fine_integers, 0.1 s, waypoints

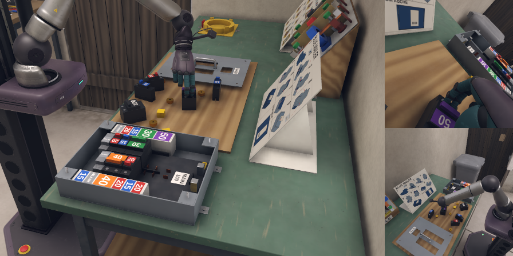R 541 157 73, 0 0 -100, 32 -95 0, 38, tips 15 19 124, 24 72 125, 6 71 125, -10 40 65, -21 40 58. Base. Camera 844 -919 672, -21 80 -56, 96 26 1
54080,15670,7349,30976,5141,37,3754,1534,1902,12426,2361,7179,12495,640,7133,12512,-1008,4033,6471,-2138,3959,5805,0,0,0

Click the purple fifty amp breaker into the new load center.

54081,15584,7330,30966,5139,41,2254,1725,4742,11667,2183,5706,12166,530,5839,12053,-1008,4033,6171,-2117,3954,5623,-10,60,2
